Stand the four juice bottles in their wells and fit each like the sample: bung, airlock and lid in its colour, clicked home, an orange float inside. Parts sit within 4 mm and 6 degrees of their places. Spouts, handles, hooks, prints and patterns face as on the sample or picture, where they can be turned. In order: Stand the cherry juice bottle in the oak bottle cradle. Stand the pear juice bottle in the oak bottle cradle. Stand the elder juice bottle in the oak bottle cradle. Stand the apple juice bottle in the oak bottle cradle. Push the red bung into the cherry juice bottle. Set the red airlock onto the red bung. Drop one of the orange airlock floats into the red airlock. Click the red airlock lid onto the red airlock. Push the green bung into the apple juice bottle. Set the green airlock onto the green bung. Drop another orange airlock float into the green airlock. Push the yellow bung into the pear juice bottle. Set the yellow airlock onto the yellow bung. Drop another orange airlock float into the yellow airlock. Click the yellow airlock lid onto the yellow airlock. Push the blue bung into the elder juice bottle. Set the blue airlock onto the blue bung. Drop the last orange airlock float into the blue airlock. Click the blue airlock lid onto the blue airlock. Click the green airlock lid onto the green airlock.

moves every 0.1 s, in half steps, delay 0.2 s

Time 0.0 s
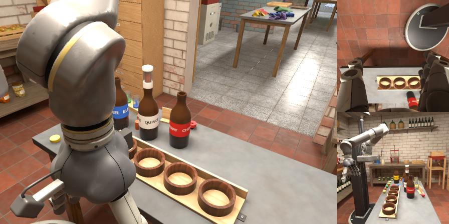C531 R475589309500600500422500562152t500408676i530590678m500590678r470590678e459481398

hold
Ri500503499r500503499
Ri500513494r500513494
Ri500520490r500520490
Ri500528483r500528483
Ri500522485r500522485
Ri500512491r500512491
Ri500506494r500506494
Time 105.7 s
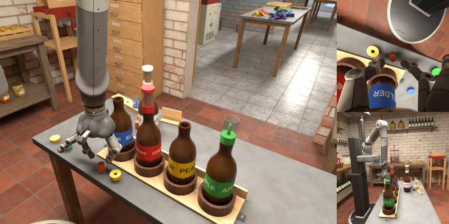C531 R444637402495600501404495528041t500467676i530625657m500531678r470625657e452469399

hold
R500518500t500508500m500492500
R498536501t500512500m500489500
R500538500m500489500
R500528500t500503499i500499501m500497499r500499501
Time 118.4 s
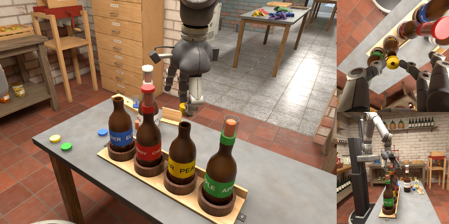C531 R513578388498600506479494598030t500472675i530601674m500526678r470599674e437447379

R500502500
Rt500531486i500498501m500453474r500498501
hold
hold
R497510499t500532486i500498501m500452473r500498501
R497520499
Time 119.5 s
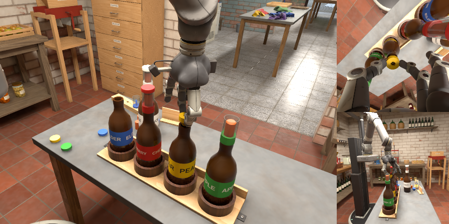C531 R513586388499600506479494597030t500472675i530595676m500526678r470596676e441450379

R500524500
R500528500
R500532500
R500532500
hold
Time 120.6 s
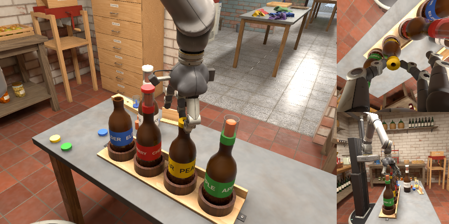C531 R513591388500600506478494597029t500474674i530595676m500526676r470595676e443453379

R500496500t500499500m500500501
Rt500499500m500502500
R500498500t500498500m500503500
R500486500t500497499m500503499
R499472503t500491500i500514493m500508500r500514493
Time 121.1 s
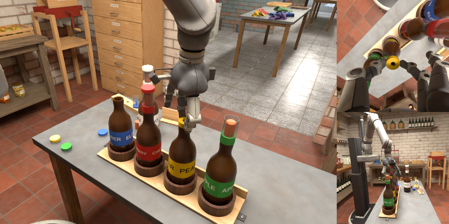C531 R513590388499600506478494597034t500471675i530595676m500528677r470595676e442452379

R497462507t500491501i500520489r500517491e481484511
R495462518i500523486m500506501r500517490
R493474546i500515489r500515489
R489488573i500510492r500513490
R488502596i500505496r500510492
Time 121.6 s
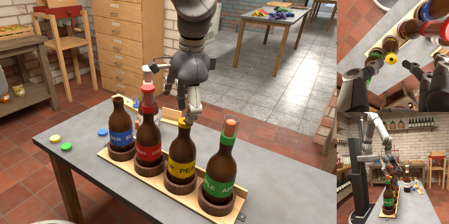C531 R512582390499600506478494597051t500462675i530613666m500536677r470611668e438448381

R486510607500502500500i500503497
R487516608500506500500i500505496r500502498
R490518609500506500500
R491522608500508500500
R494522608500508500500
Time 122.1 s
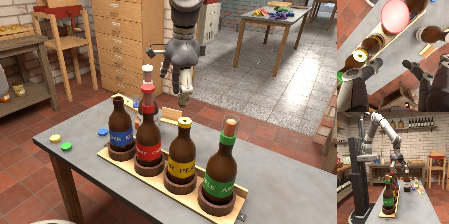C531 R509583415499600506481494598053t500461676i530622659m500537678r470624658e437450392

R491524608503508501500
R490526606502510499500
R489530604502510499500
R487534606502508499500
R485538602500508500500
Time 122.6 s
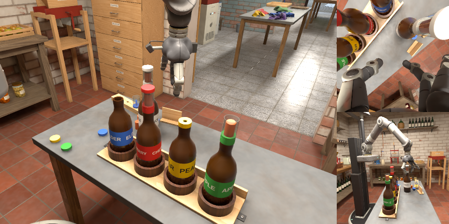C531 R507589445499600506489494599053t500461676i530624657m500537678r470624657e438458408

R480540598500508500500
R469546594502508499500
R461552588502508499500
R451558577502508499500
R443562568502508499500
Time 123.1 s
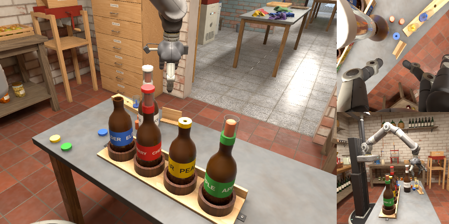C531 R501600473499600505498495600053t500461676i530624657m500537678r470624657e438471425

R435564557502508499500e471532549
R431566547502508499500
R434562535502506499500
R445552526
R462536516
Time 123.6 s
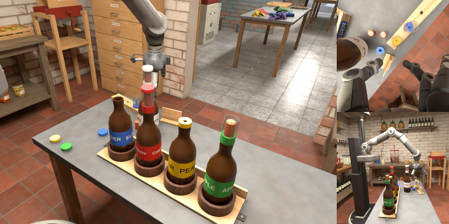C531 R485618492500600505506495600053t500461676i530624657m500537678r470624657e431482439

R478522507
R491512504
hold
R500500500
hold
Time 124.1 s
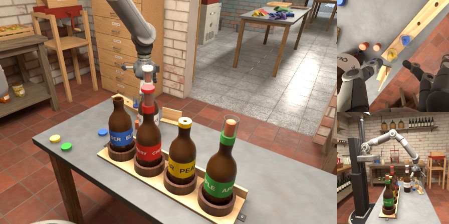C531 R476627496501600506507494600053t500461676i530624657m500537678r470624657e428486444

hold
hold
R500510500
R500524500t500504500m500496500
R501534497t500511500m500488500
R501538497t500511500
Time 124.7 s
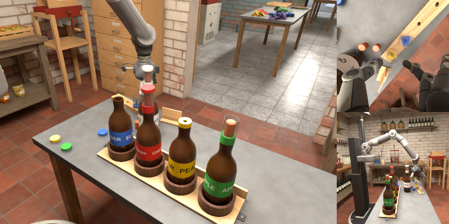C531 R476629496500600506507494600053t500461676i530624657m500537678r470624657e428486444

R502530499t500511500m500489500
R500520500t500508498i500498502m500488497r500498502
R500510500t500518493i500495504m500471488r500493506
Rt500529487i500493506m500455476
Rt500531486i500492506m500453474r500492506
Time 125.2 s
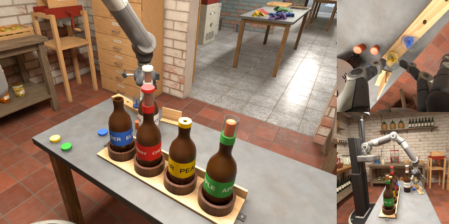C531 R476636496501600506507494600032t500471676i530624658m500527678r470624658e430492445

R499502498t500532486i500492506m500453474r500492506
R499490498t500531487i500492506r500492506
R500476500i500492505r500492505
R500460500i500492505r500492505
R503452501i500492505r500492505
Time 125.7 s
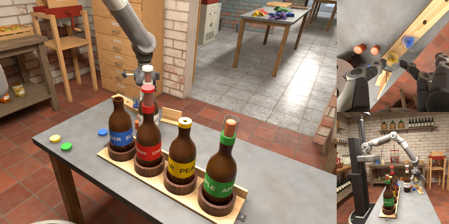C531 R476635495500600506507494600030t500472675i530612667m500526677r470611667e430492445

R518442495i500492505r500492505
R535432488i500492504r500493504
R554426476
R563428464
R564432452i500496502r500498501
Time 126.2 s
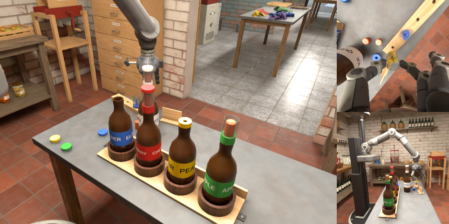C531 R481619494501600506507494600030t500472675i530599674m500526677r470600674e429482441

R560436442
R555440431
R547442424e509460457
R538446418
R532450415
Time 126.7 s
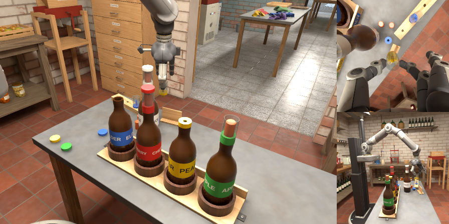C531 R498601478501600506507494600030t500472675i530595676m500526677r470598675e435472429

R524454408
R519456404498498501500
R517458404
R514462403
R510464401
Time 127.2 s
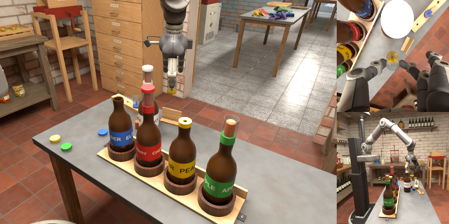C531 R505587453501600506506494600030t500472675i530595677m500526677r470598675e435459415

R507466401
R506466399
R506468399498498501500
R508470398
R509472399
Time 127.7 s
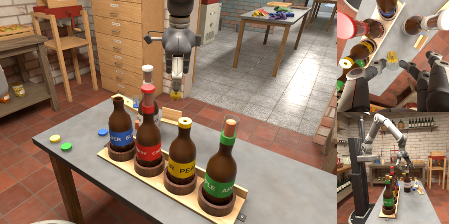C531 R508578425501600506505494600030t500472675i530595677m500526677r470598675e433449399

R510474398
R513476402
R513482413
R513488431
R513494455
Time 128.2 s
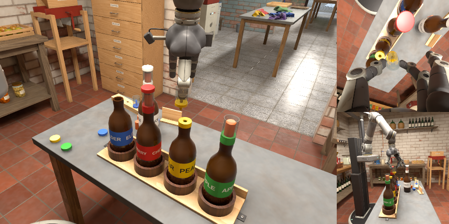C531 R511570397500600506505494600030t500472675i530595677m500526677r470598675e431443386

R509500474
R504502488
hold
R500500500
hold
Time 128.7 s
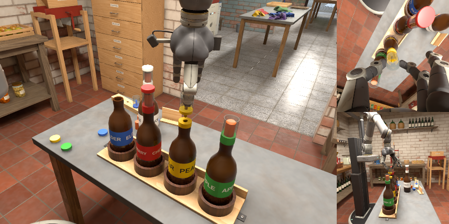C531 R513569388500600506505494600030t500472675i530595677m500526677r470598675e432443381

hold
R500508500
R501518502
R501524502
R500526500
R499524498
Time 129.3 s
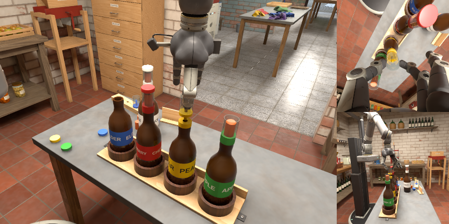C531 R513572388500600506505494600030t500472675i530595677m500526677r470598675e433444382

R500524500
R500528500e510510508
R500530500
R498536501
R498540501
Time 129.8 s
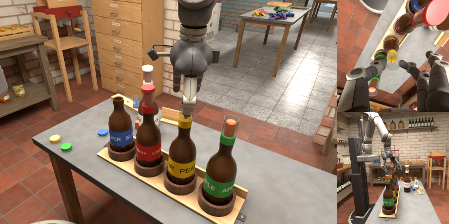C531 R513577388500600506505494600030t500473674i530595677m500526677r470598675e436447382

R501540502
Rm500453477r500499500
R498534501
hold
Rr500498501
R499522503
R499510503t500523492m500463485
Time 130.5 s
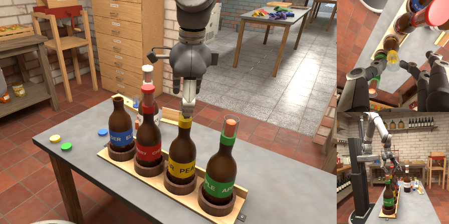C531 R513579388501600506505494600030t500474674i530595677m500526676r470597676e436447383

R500502500t500508498m500486497r500501500
R500496500t500500499m500500501r500502499
Rt500499500m500502500r500501499
R500500500t500498499m500502499
R500488500t500497499m500503499
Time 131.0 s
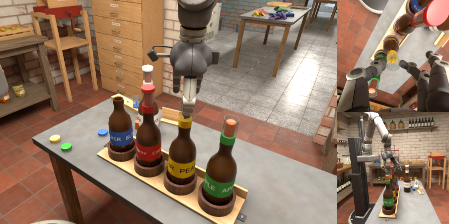C531 R513578388500600506505494600032t500471675i530595677m500527677r470596676e436447383

R500474500t500491500i500515492m500508500r500514492
R500464500t500491501i500520488m500508501r500517491
R499464503t500493502i500521487r500516490
R500470510i500516489r500515489
R497474521i500511491m500501501r500512490
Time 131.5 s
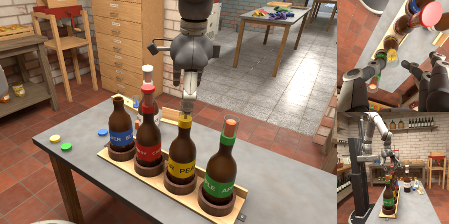C531 R513574388500600506505494600044t500466674i530602673m500533676r470603672e434445382

R495472542500500500500i500507494r500510493
R492468566t500504500i500503497m500497501r500506496
R487472587500498500500t500505500m500495500
R483484599500496500500t500505500m500495500
R483498603501492502500t500504499m500494499r500499501
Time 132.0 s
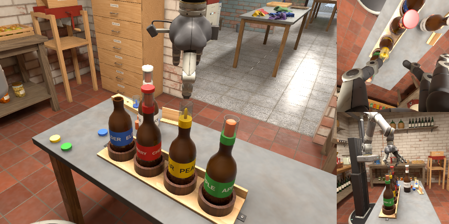C531 R512564397501600506505494600053t500461676i530621661m500537678r470624657e429442385

R481508603499486503500t500514496i500501499m500479494r500497502
R478518600499478503500t500505499i500503497m500493498r500500499
R476524599499472503500t500498501i500505496m500504501r500502498
R475530597501468504500t500494502i500505496
R475536595501468504500i500505496
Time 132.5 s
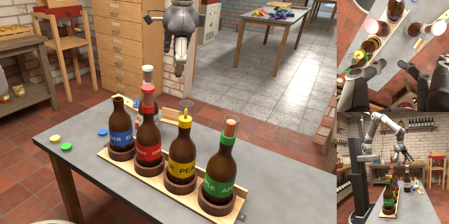C531 R507564422499600505496495600029t500471674i530620661m500523675r470622659e428444395

R473542591499468503500m500503501
R470546591499468503500
R468552585499468503500
R466556581499468503500
R464558578499468503500e511542551
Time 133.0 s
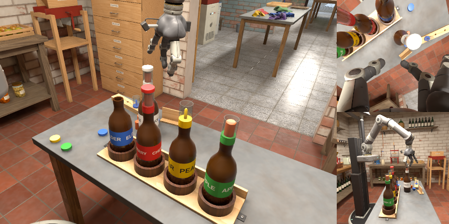C531 R499575451493600503464495593041t500467676i530625657m500531678r470625656e433452406

R461562575499470503500e509546552
R460568569499470503500e510548546
R458572563499468503500e509550545
R454574553499468503500
R451580546498468501500
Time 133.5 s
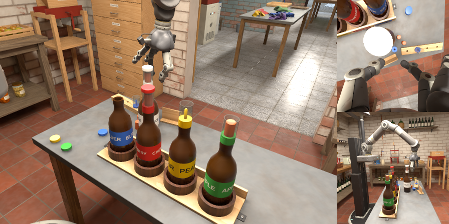C531 R489592473489599498438494578042t500467676i530625657m500532678r470625656e437465420

R451586531498468501500
R452590518498470501500
R460592505498474501500
R466592497498478501500
R478584493500484500500
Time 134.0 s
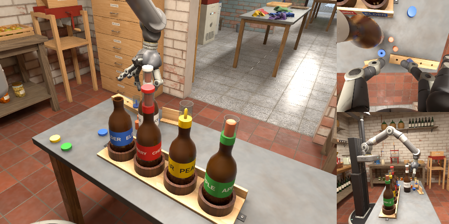C531 R476615483488599492417494555042t500467676i530625657m500532678r470625656e438480432

R488570493500492500500
R495548496
R498530497
R499514498502500499500
hold
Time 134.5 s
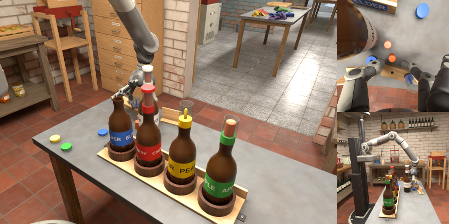C531 R470636482488599490411494545042t500467676i530625657m500532678r470625656e440493437

hold
R500500500
hold
hold
R500518500t500504500m500496500
R500534500t500512500m500488500
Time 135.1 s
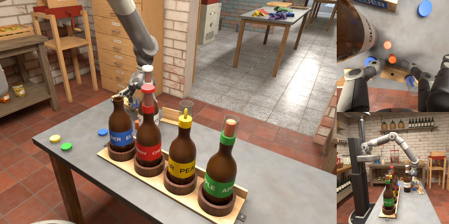C531 R470638482489599490411494544042t500467676i530625657m500532678r470625656e440494437

R502536499m500488500
R503526501t500502500i500499501m500497499r500499501
R500514500t500505499i500496503m500493498r500496504
Rt500502499i500499501m500496499r500499501
R500500500t500506498i500497503m500491498r500497502
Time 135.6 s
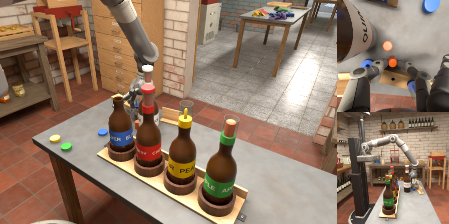C531 R471644482489599490411494545023t500476676i530625657m500522678r470625657e441500438

R500498500t500508497i500492506m500488496r500495505
R500484500t500509498i500493506m500487496r500492506
R500466500t500508498i500492506r500492506
R502444499500502500500i500492506r500492506
R504424499500508500500i500492506r500492505
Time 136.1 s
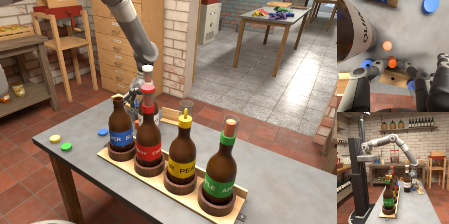C531 R471643482489599490411494544020t500477675i530617664m500520677r470616665e441499438

R510406500499516503500i500492505r500493505
R519398499499522503500e485436481
R531400496498528501500r500495503e485442479
R542404493498532501500i500495503r500501499
R555412482498532501500i500494503
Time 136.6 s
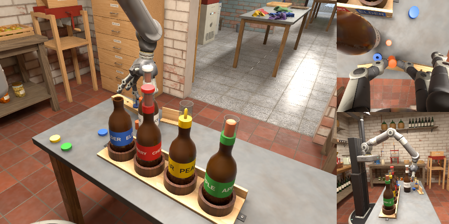C531 R473622482488599492416494554020t500477675i530606671m500520678r470607671e439483433

R565420470500532500500i500494503r500499500
R564430456500532500500
R564434444498532501500i500496502r500495503
R560440435498532501500r500495502
R552444428500532500500
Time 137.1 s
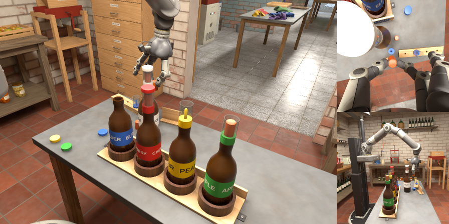C531 R489597474486599496439494579020t500477675i530599675m500520678r470603672e439472424

R545446421500530500500
R542448416500530500500i500498500r500495502
R535452413498530501500
R532454408498528501500
R528456406500522500500
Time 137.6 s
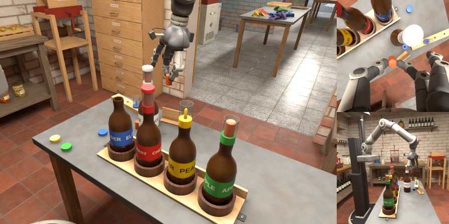C531 R503581453486599501465494594020t500477675i530595676m500520678r470597675e440462411

R525456405500514500500
R521460403
R517464401498502501500
R514468401
R513470399
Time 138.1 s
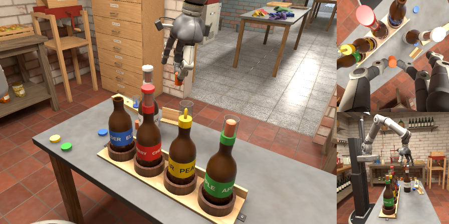C531 R510570426486599503479494598020t500477675i530595676m500520678r470595676e438453397

R512474397
R510478398e495486467
R506486409
R502492426
R502500450
